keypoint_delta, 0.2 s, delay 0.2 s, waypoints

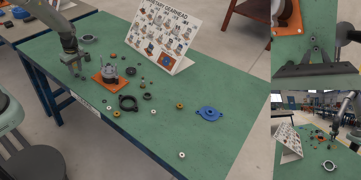R -281 651 779, 0 100 0, -65 0 -76, 36. Base. Camera 1509, 2 71 71, 100 -3 0

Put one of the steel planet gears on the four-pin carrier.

R500506499502499503497499496 B500500500
